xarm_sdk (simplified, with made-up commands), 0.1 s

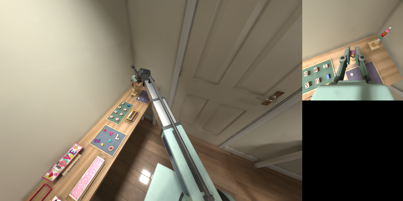R 650 683 1010, 26 72 -64, 94 -34 0, 13. Camera 27 203 1569, 61 28 -74, 42 -91 0
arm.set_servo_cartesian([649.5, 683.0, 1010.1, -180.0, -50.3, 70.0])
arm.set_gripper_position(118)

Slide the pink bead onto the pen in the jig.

arm.set_servo_cartesian([649.5, 683.0, 1006.1, -180.0, -50.3, 70.0])
arm.set_gripper_position(76)
